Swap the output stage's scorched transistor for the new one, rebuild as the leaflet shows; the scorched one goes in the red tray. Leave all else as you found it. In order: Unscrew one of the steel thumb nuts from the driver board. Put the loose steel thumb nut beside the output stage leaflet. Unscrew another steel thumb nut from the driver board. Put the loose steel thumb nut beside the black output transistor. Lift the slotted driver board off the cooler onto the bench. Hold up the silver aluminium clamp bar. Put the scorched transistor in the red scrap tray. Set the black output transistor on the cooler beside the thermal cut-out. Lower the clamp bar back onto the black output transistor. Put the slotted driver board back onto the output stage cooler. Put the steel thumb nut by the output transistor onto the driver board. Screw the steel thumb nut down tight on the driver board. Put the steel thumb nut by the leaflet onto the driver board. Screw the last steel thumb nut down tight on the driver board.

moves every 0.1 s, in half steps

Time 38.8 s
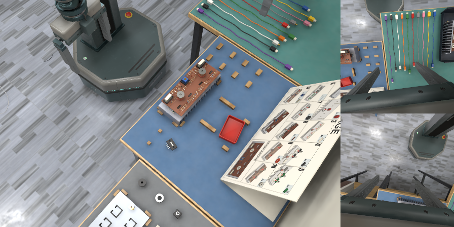C567 R445680373500600500559500580128e362592383 L586684428500600500559500581128e566646506

R500498503 L499498504
B502497500
B507490498
B514480497
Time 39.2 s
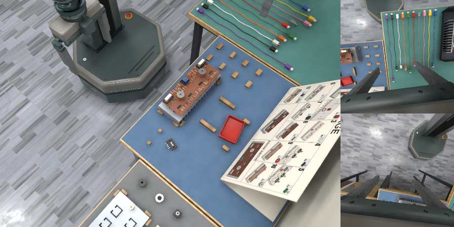C567 R444680371500600500560500580128e362592381 L586683425500600500560500580128e566646503

B521471495
B526463494
B531456493
R496498502 B534451492
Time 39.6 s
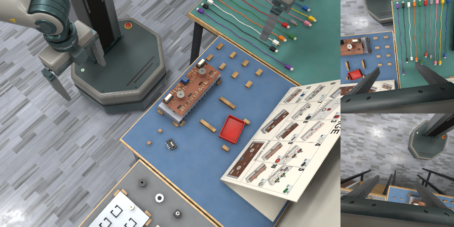C567 R441680348500600500561500579128e360592363 L583684400500600500561500579128e565646482

B536448491
B536448491
B536449492
B534451492
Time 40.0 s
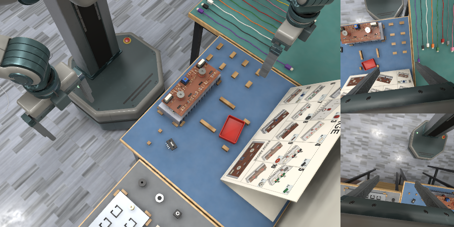C567 R435680320500600501563500577128e354592337 L579684368500600500563500578128e563646450

B530456493
B526463494
L499496507 B521471495
B514480497
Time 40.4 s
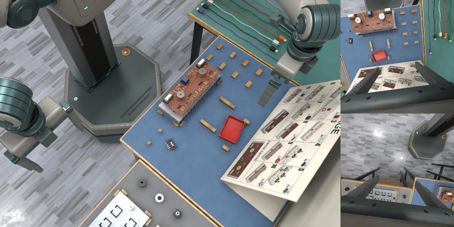C567 R431680301500600501565499576128e350592318 L576684347500600501565499576128e562646428

B507490498
hold
hold
hold
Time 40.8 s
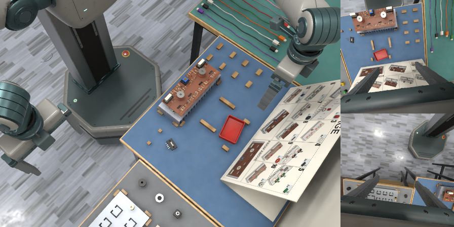C567 R431680301500600500565500576128e349591315 L576683346500600500565500576128e561646424

hold
L497500500500502500500
R499498502 L491502508500518500500e505494509
L479504519500536500500e515482526
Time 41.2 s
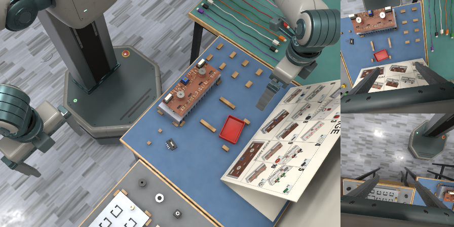C567 R431680300500600501565500576128e349592315 L575684346500600500569500572128e561645424

L466508529500564500500e524466543
L452512536500586500500e528454554
L443518541499600502500e528456557
L439520543500606503489e523474550
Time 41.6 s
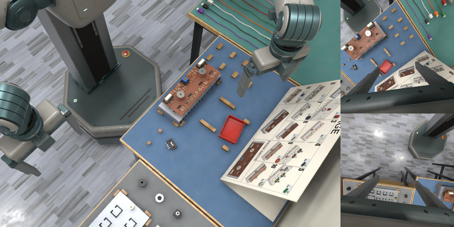C567 R431680300500600500565500576128e349592315 L568686351501600500593499535128e566638434

L437520544500608503500e519498537
L437520544500608503490e517516530
L437520544502608501500e514520524
L439520543502608501489e512522523
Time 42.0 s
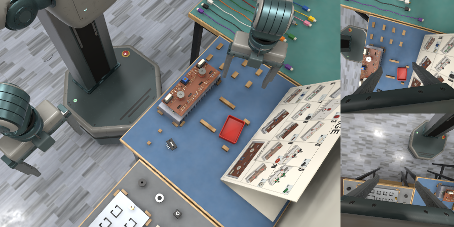C567 R431680300500600500565500576128e349592315 L557690358501600500595499469107e570639441

L437520541502608501500e510524519
L439520543500606503489e510524519
L439520543502606501500e509520518
L439520543502608501489
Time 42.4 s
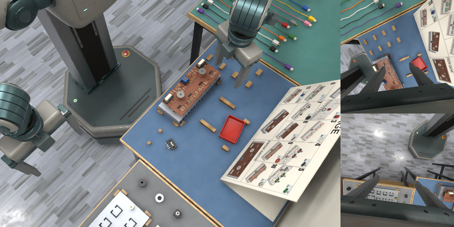C567 R431680300500600500565500576128e349592315 L544695366501600500548500412074e572642444

L439518543502608501500
L439518543502608501490
L440520541500606503500
L444520539500600503470
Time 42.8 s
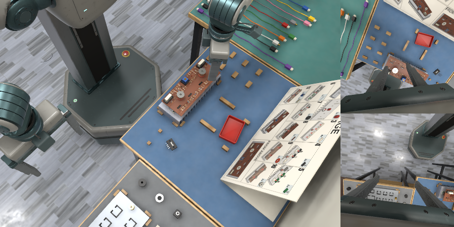C567 R431680300500600500565500576128e349592315 L533698373500600500483500401049e573646446

L455514533500580503500
L467510524500558500500e500506500
L480504515500532500500
L491500508500514500500
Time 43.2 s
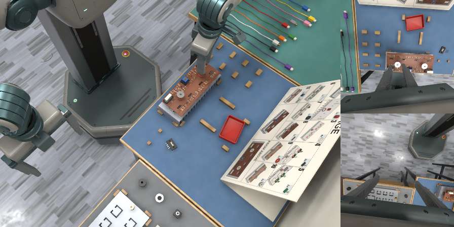C567 R431680300500600500565500576128e349592315 L528700376500600500452500412034e573648447

hold
hold
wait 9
L501498506
hold
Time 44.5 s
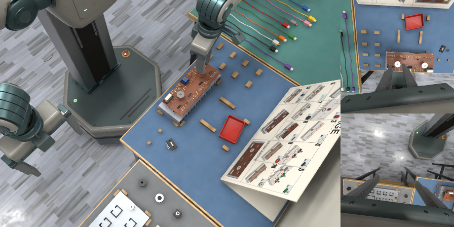C567 R431680300500600500565500576128e349592315 L528700377500600500451500413034e573648447

hold
L499498504
hold
hold
L500514500
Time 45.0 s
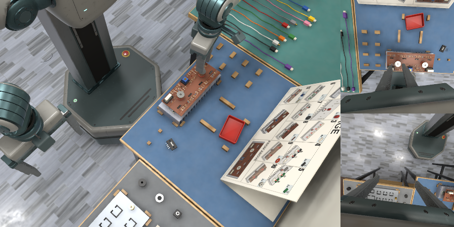C567 R431680300500600500565500576128e349592315 L528700377500600500451500413034e573648447

L501530496
L501540496
L501538498
L502526501
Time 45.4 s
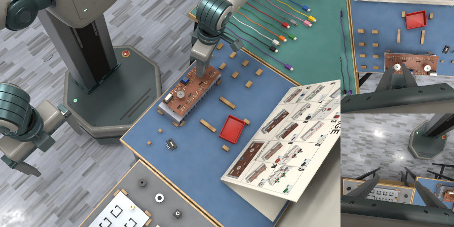C567 R431680300500600500565500576128e349592315 L528706376500600501451501413034e573652447

L500512503
hold
hold
L499498502499502502466
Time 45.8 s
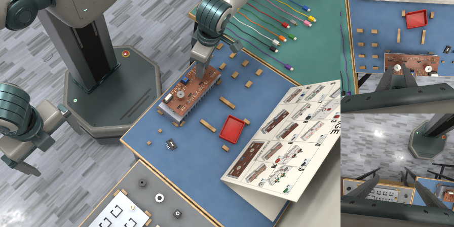C567 R431680300500600500565500576128e349592315 L528708376500600500451500413033e573653447

hold
L500498503500500500500
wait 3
L500498503500452500500
L500498503500404500500
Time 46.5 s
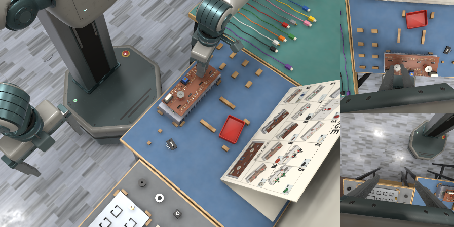C567 R431680300500600500565500576128e349592315 L528708376500600500457500410023e573653447

L500498503500370500500
L500498503500364500500
L500498503500362500500e500496500
L500498503501362498500
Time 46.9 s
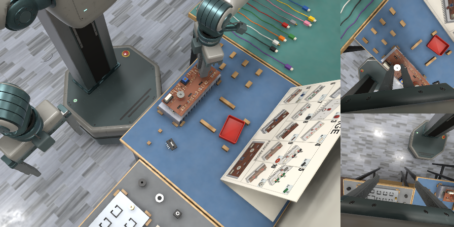C567 R431680300500600500565500576128e349592315 L528708376499600500536500407023e573653447

L500498503501360498500
L499498504501360498500
L499498504500360500500
L499498504500362500500e500494500
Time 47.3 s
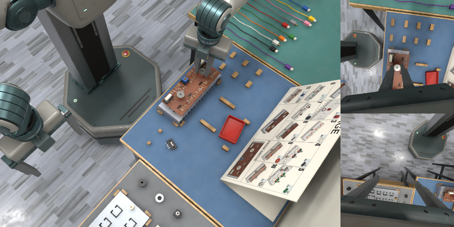C567 R431680300500600500565500576128e349592315 L528708376500600500594500467023e573653447

L499498504500362500500
L499498504500362500500
L499498504500360500500
L500498503500360500500
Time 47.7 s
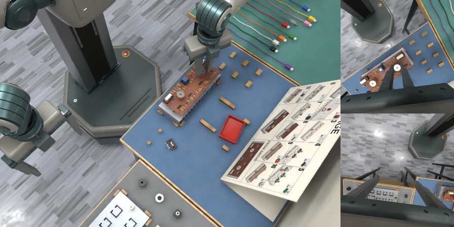C567 R431680300500600500565500576128e349591315 L528708376500600500586500550023e573652447

Re507500498 L499498502500360500500e500496500
L499498502500362500500
L499498502500362500500
L499498502500362500500
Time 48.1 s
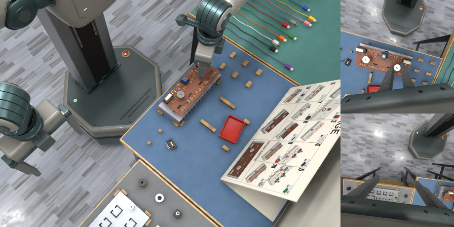C567 R431680300500600500565500576128e349591315 L528708376500600500518500598023e573651447

Re507500498 L499498502500362500500e500496500
L499498502500372500500
L499498502500410500500
L499498502500452500515
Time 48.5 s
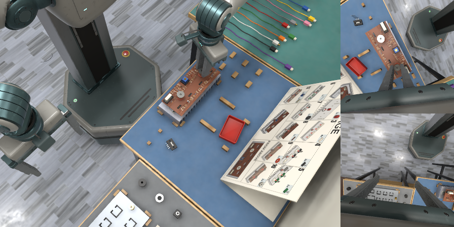C567 R431680300500600500565500576128e349591315 L528708376500600500445500584023e573651447

L499498502500484500507
hold
hold
L500498503499508502500
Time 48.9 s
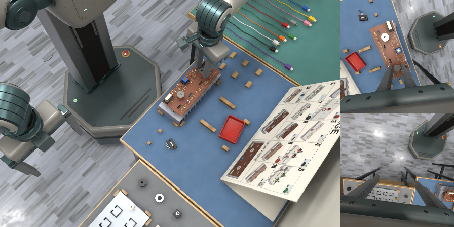C567 R431680300500600500565500576128e349591315 L528708376500600500439500579030e573650447

L500496503499548502500
L500494503500592500500
L500494503500622500500
L499496502500634500500
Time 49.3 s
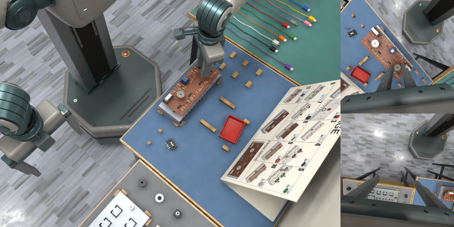C567 R431680300500600500565500576128e349591315 L528707376500600500480500598030e573651447

L499498504500636500500
L499500504500636500500e502498501
L500500503500636500500
L500498503500636500500
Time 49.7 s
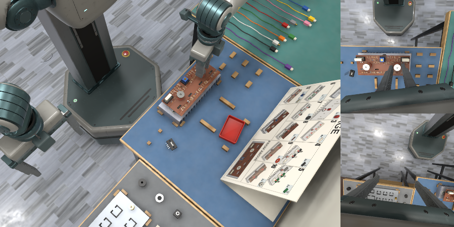C567 R431680300500600500565500576128e349592315 L528708376500600500560500580030e573651447

L499498502500638500500
L500498503500638500500
L500500503500636500500
L500498503500636500500
